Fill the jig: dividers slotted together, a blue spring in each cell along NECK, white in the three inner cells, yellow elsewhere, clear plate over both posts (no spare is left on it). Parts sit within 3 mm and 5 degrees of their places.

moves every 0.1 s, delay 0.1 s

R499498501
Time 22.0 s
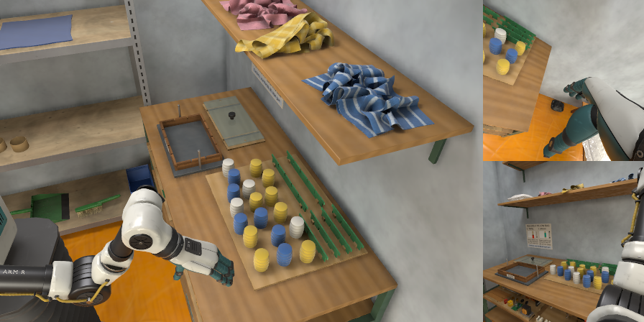C541 R482698378500600500599500512096t515488623i521606624m504606625r487607622l472604602e411711382

hold
Ri501500500r500489501l500498501
Ri502500500m501500500r500458494l502476507
Rm502500500r502436467l506446496
Rm502500500r503448447l507438468
Ri501500500r502475456l504461454
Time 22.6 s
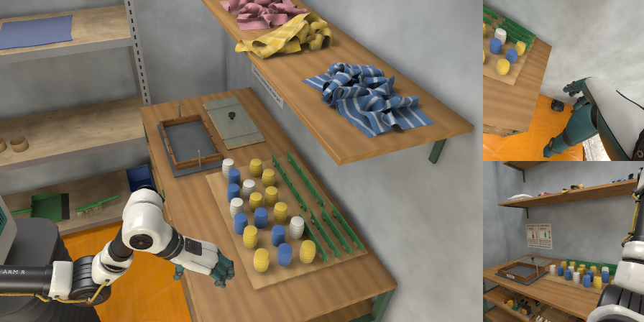C541 R482698378500600500599500512096t515488623i522605624m504606625r487579621l473590608e411711382

Rl502488462
hold
Rr500501495l501500494
Rl500500498 B501500502
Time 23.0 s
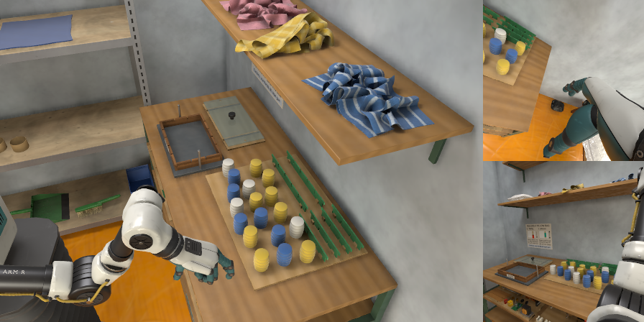C541 R482698378500600500599500512096t515488623i524605624m506606625r490539571l479539562e411711382

B502500507
B504500515
B506500523
B507500530
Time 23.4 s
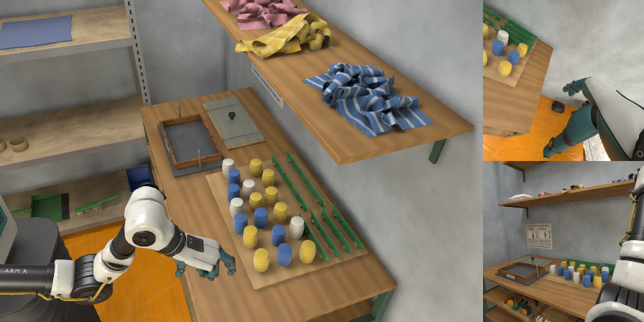C541 R483697381500600500599500514096t515488623i524605624m506606625r490540567l478539560e413711383

B509499537
B511499544
B513500550
B515500556
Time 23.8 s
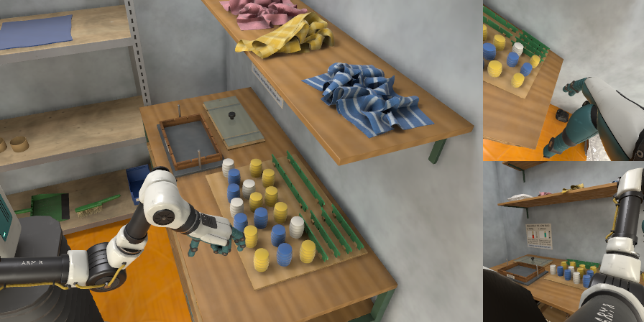C541 R489697399500600500597500525096t515488623i524605624m506606625r490540567l478539560e419711393

B516500561
B517500566
B518500571
B519500573
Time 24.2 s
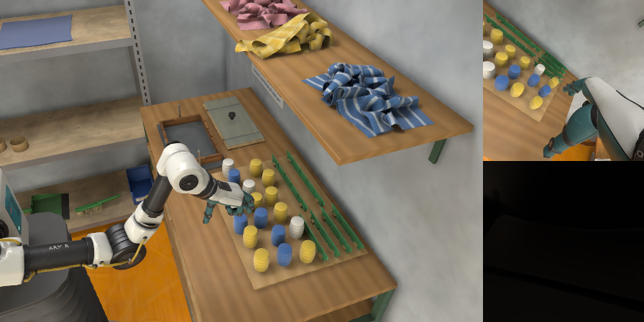C541 R494698425500600500592500540096t515488623i524605624m506606625r490540567l478539560e426711411

B520500576
B520500580
B521501583
B521501583
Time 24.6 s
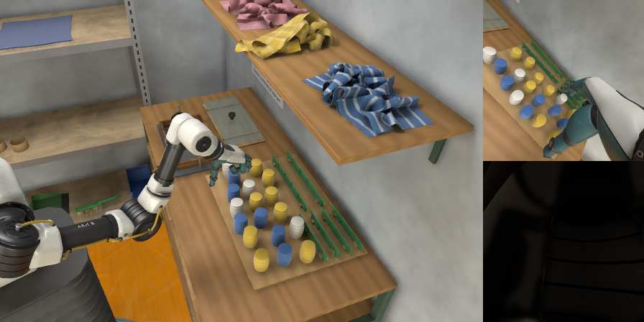C541 R493698467500600500578500562096t515488623i524605624m506606625r490540567l478539560e431711434

B521500582
B521500583
B521500582
B521500581
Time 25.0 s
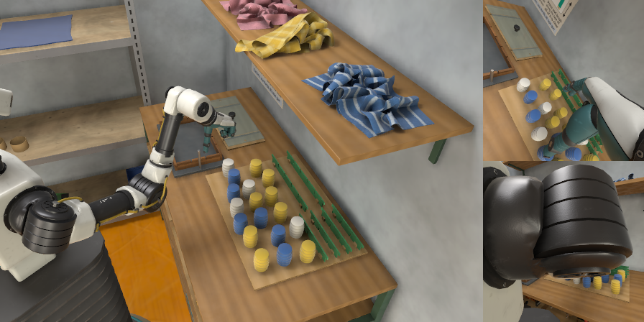C541 R481698508500600500560500580096t515488623i524605624m506606625r490540567l478539560e430711460

B520500577
B519500573
B518500571
B517500567
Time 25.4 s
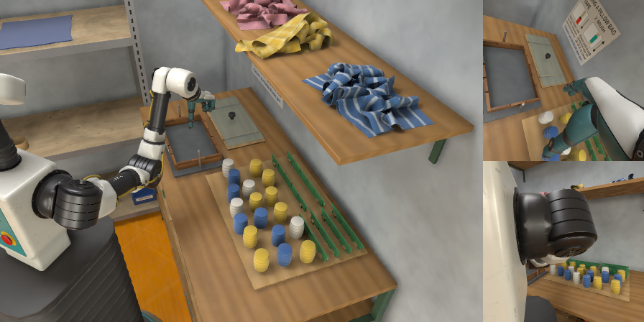C541 R464698538500600500542500591096t515488623i524605624m506606625r490540567l478539560e423711483

B515500560
B514500556
B513500551
B511500543
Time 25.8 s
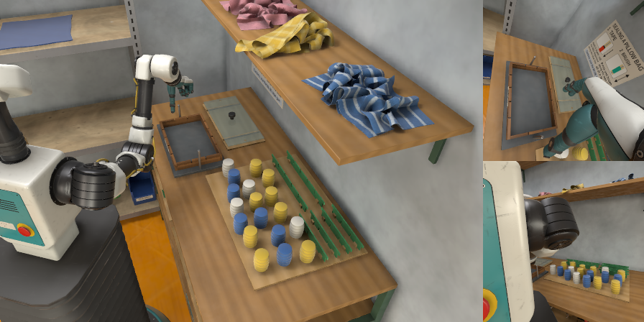C541 R440698565500600500521500598096t515488623i524605624m506606625r490540567l478539560e413711500

B510500536
B508500530
B506500523
B504500515
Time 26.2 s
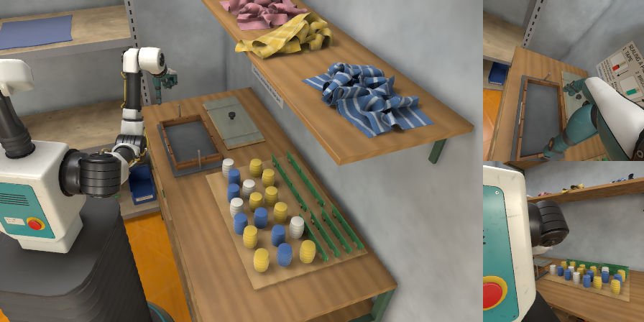C541 R425698577500600500510500600096t515488623i524605624m506606625r490540567l478539560e406711509

B502499507
hold
hold
hold
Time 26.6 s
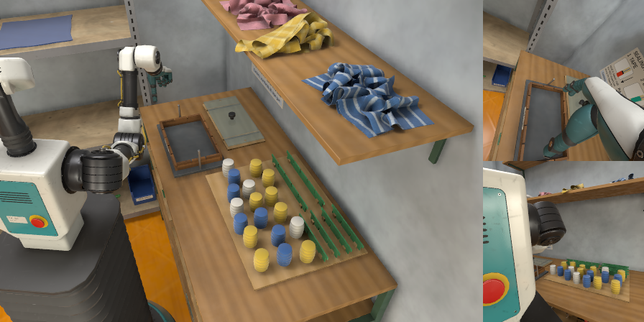C541 R421697580500600500507500600096t515488623i524605624m506606625r490540567l478539560e404711512

hold
hold
R499501499
R499509499e501510501
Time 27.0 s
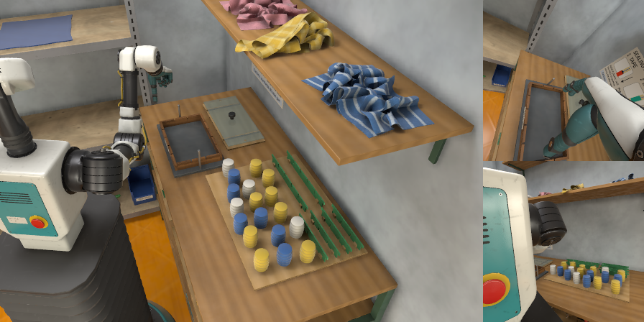C541 R421698580500600500507500600096t515488623i524605624m506606625r490540567l478539560e404711512

R499518499e501520502
R499526499e501528502
R499527500e500529502
R499524500e500526502
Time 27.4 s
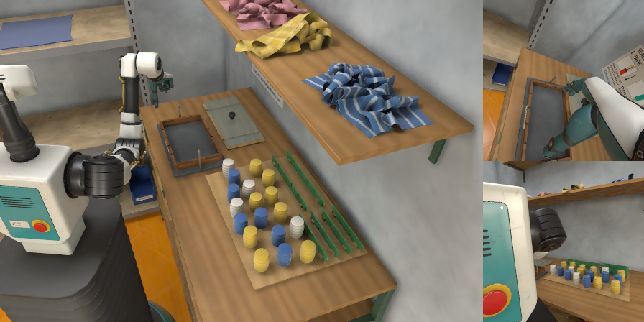C541 R421705580500600500507500600096t515488623i524605624m506606625r490540567l478539560e404718512

R498524500e500525502
R498520501499500500500e501522504
R499514500e501517506
R499505500
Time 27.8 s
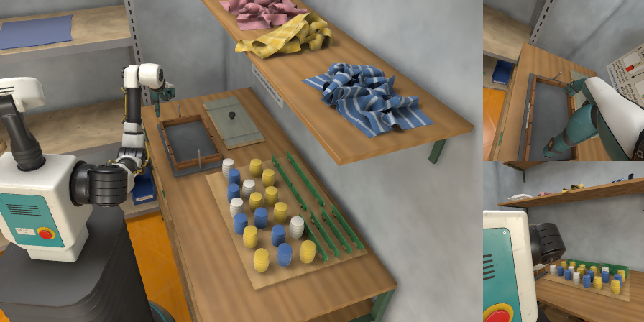C541 R421715580500600499507501600096t515488623i524605624m506606625r490540567l478539560e404729512

hold
hold
hold
hold
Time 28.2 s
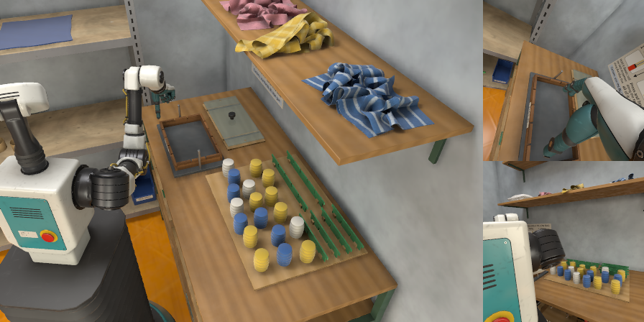C541 R421717581500600499507501600096t515488623i524605624m506606625r490540567l478539560e404730514

R508501499t500505501i500493501m500494500
R518503498500501500500t500512501i500485501m500488500
R529506496500503500500t500512501i500486501m500488500
R536508495501504500500t500513500i500489500m500488500
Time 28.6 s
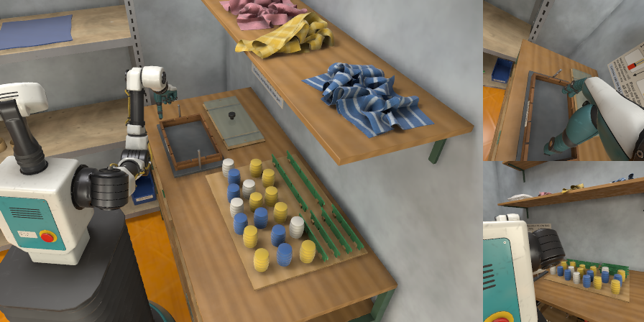C541 R424718581500600499508501600092t515493624i524598626m506601625r490540567l478539560e408731513

R545509494501507499500t500512500i500489500m500488500
R552510493501510499500t500513500i500489500m500488500
R555512492501512499500t500513500i500489500m500488500
R555512491501513499500t500511500i500489500m500488500
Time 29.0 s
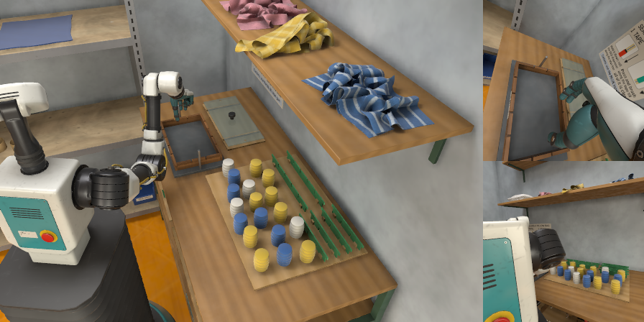C541 R442722579500600499517501599060t515509624i524582626m506585625r490540567l478539560e422735510

R555512490501513499500t500510500i500495500m500490500
R555511489501514499500t500502500i500495500m500495500
R555511488502514499500t500502500m500497500
R555512486502515498500t500501500
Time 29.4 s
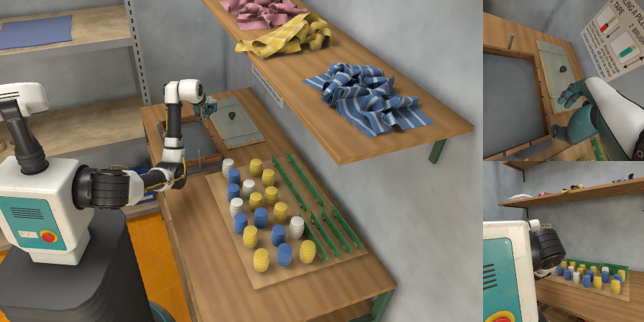C541 R465727576501600500534499594038t515520624i524573626m506573625r490540567l478539560e440738503

R554512484501515498500t501511498i499494498m500494498r500500497l501500498
R553512483501516499500t500504499i500498499m500498499r500500499l501500500
R553511481502517499500t499500500i500501500m500501500
R553511479502517498500t499496501r500500501l500500501
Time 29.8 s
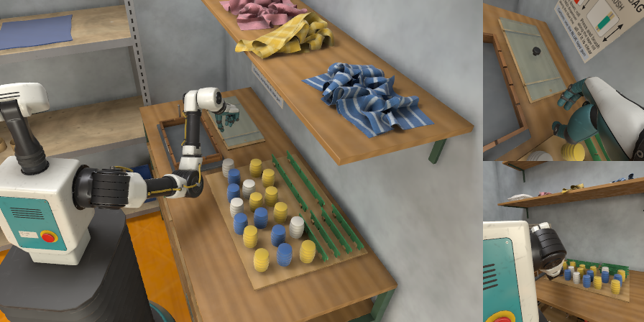C541 R487733571503600502553497585027t516527623i523568624m506569624r490540565l479539559e455739494

R551512476501518498500
R549512474501519498500
R546511471502520498500
R545511469502520498500
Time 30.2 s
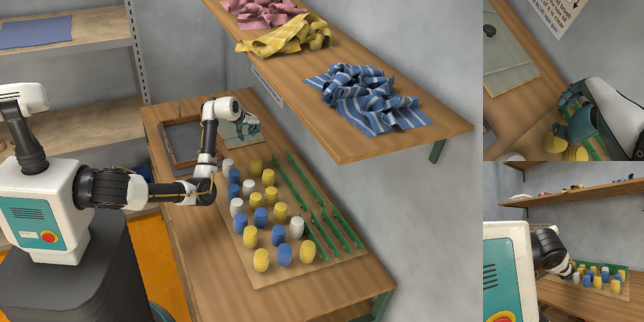C541 R506737564504600503570495571034t515523624i523571625m506571625r490540566l479539560e466738483

R543510466502518498500
R543511464501516499500
R543512462501514499500
R542513463501512499500
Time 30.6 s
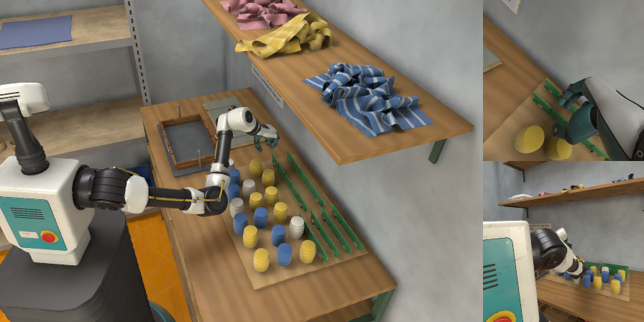C541 R525742552507600504586492551034t515523624i523571625m506572625r490540566l479539560e476735470

R538514466501509499500
R532516471500506499500
R523517479500503499500
R516517485
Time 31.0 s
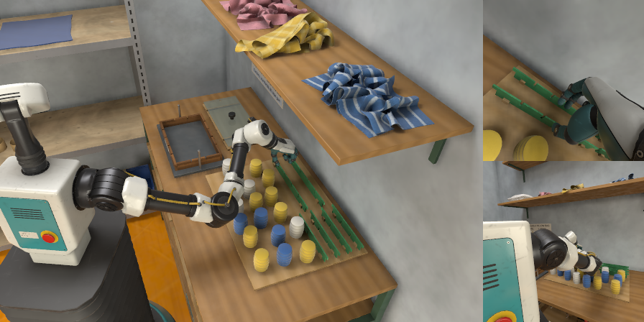C541 R544750537509600503593491536034t515523624i523571625m506572625r490540566l479539560e485728455

R509515491
R504513495
R501508498
hold
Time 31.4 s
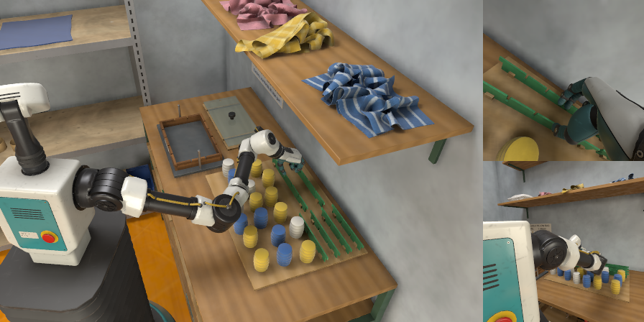C541 R549757533509600503593490535034t515523624i523571625m506572625r490540566l479539560e486726450

R498499499
hold
hold
R498509500t500506500i500495500m500496500
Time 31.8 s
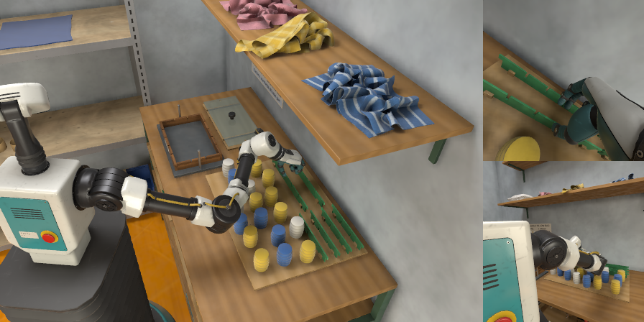C541 R549758533509600503593490535034t515523624i523571625m506572625r490540566l479539560e486727450

R498520500
R498525501i500495500m500496500
R499521500t500504500i500495500m500496500
R499516500t500504500i500495500m500496500
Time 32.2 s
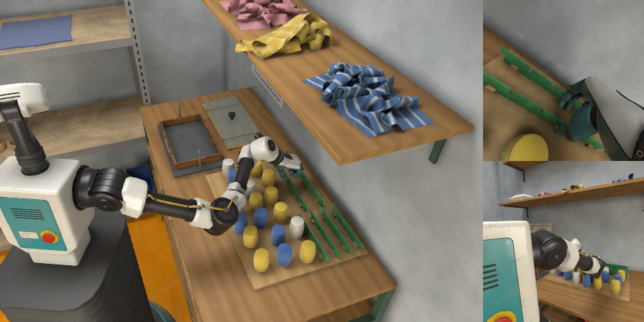C541 R549765533509600503593490535024t515528624i523566625m506568625r490540566l479539560e484731451

R499511499i500495500m500496500
R499505499t500504500i500495500m500496500
Rt500504500i500495500m500496500
Rt500504500i500495500m500496500
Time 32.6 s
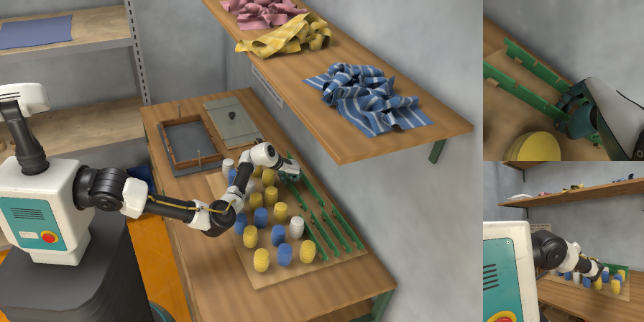C541 R549770534509600503593490535015t515532624i523561625m506563625r490540566l479539560e482734452

Rt500504500i500495500m500495500
Rt500504500i500495500m500495500
Rt500504500i500494500m500495500
Rt500505500m500495500
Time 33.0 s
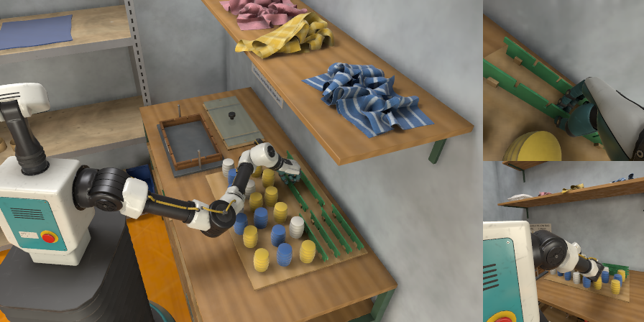C541 R549770534509600503593490535005t515537624i524555626m506557625r490540566l479539560e482734451

Rt500499500i500499499m500495500
Rt500503499i499496499m501500500
Rt502517493i497490496m500495496r500500499l500500499
Rt504532485i496484493m499489493r500500497l501500497
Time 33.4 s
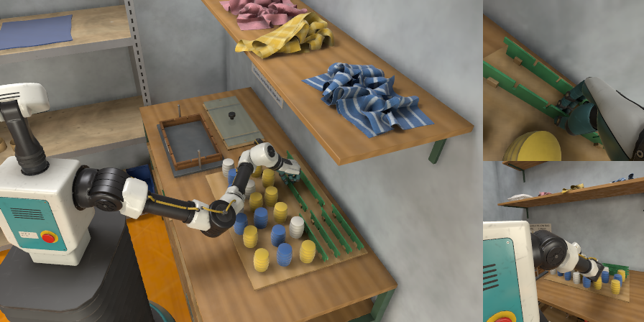C541 R549770533509600503593490535002t515536625i524553626m506553626r490540566l479539560e482734452

Rt505539479i494479490m498484490
Rr500500497
Rr500500497l501500497
hold
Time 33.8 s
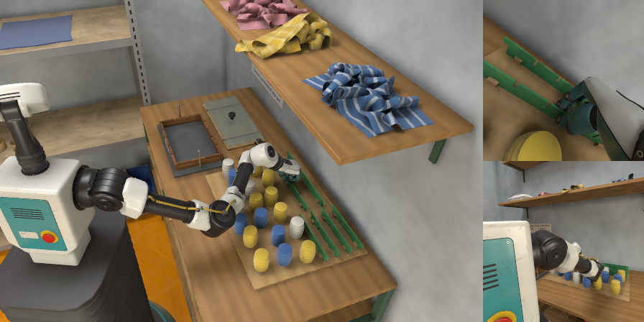C541 R549770533509600503593490535000t516539624i525552626m507552624r490540563l479539557e482734452

Rr500500497
R498497499i493479489r500500497l500500498
R498496499
R498496499
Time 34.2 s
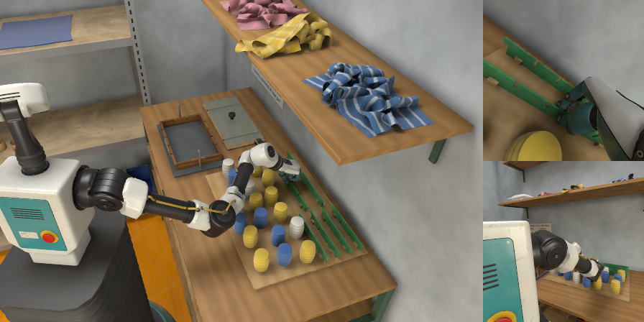C541 R549770534509600503593490535000t516539624i525552626m507552624r490540560l479539554e482734451

R498496499r500501498l500501498
hold
hold
Rm498486492r500501499l501498502
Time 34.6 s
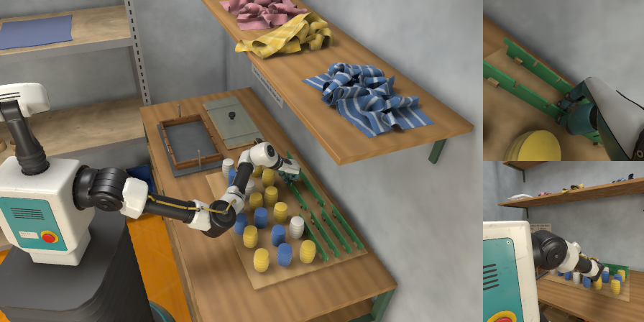C541 R549770533509600503593490535000t515540624i524552626m507552624r490540558l479540552e483733451

Rl502498503
hold
Rm501485491
hold
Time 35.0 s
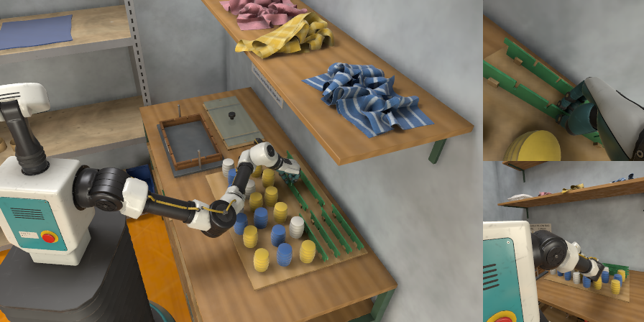C541 R549770533509600503593490535000t514540624i524552626m503552624r491541557l480538554e483733451

hold
hold
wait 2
R498489499
R498479499
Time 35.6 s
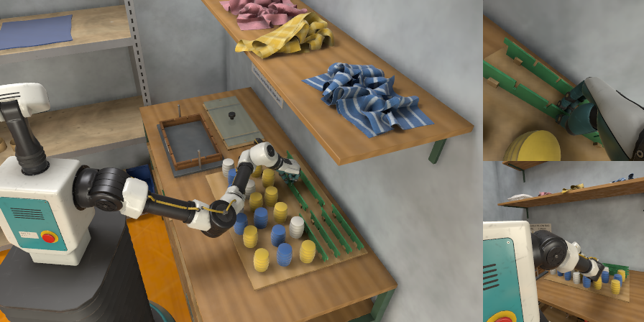C541 R549770533509600503593490535000t515540624i524552626m505552624r491541557l480538554e483733451

R497468499
R494463501
R483460508
R470463517
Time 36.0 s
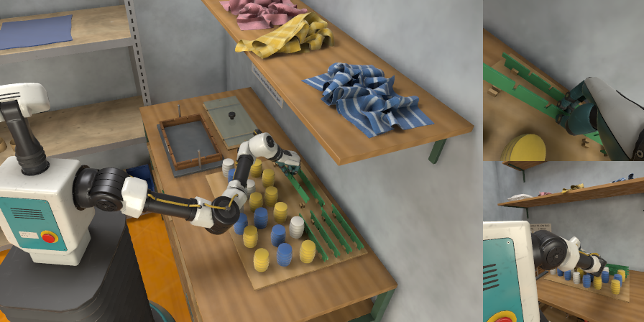C541 R548759534510599503593490535000t514540624i524552626m505553624r491541557l480538554e485728450

R458471523
R452481527
R450488528
R449492529
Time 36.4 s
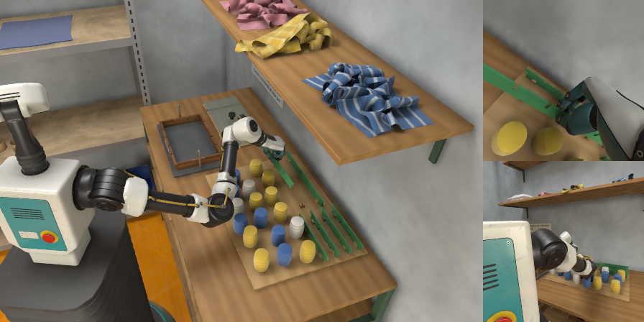C541 R531748543509599504593490535000t514540624i524552626m505553624r491541557l480538554e480734460

R449493529
R448493529
R448493528
R449494528
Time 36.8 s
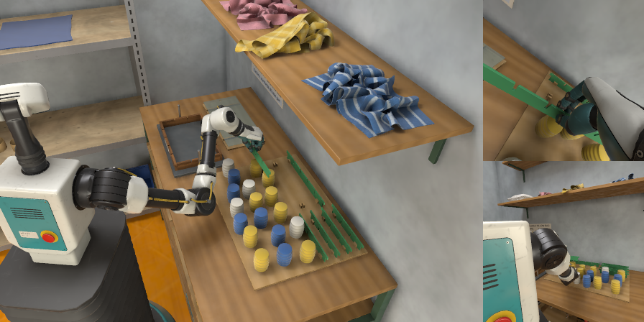C541 R510746555509599503593490535000t514540624i524552626m505553624r491541557l480538554e464744478

R450494528
R450493528
R450493528
R449493528
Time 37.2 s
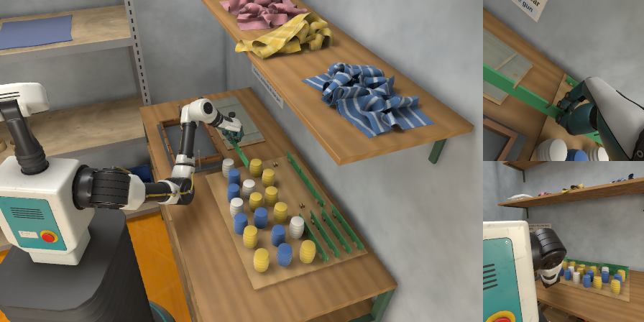C541 R493744564509600503593490535000t514540624i524552626m505553624r491541557l480538554e445746493

R449493528
R448493528
R449493528
R449493528
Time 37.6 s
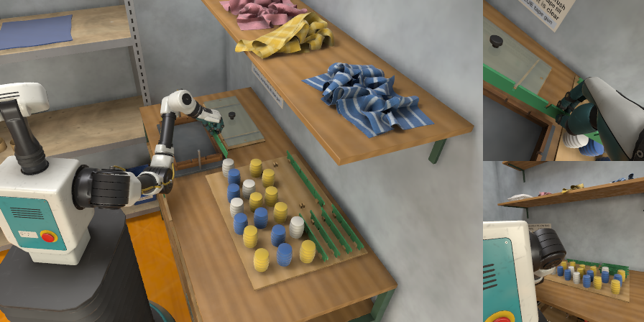C541 R470742577509600503593490535000t514540624i524552626m505553624r491541557l480538554e426743504

R449493528
R449495528
R450500528
R451506527
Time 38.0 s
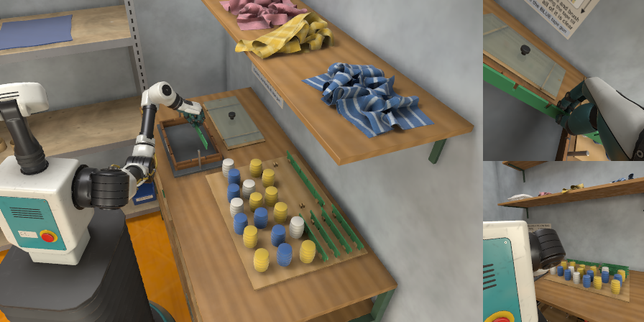C541 R450740588510599503593490535000t514540624i524552626m505553624r491541557l480538554e410737510

R461516521
R473525514
R486528507501500501500
R494526502
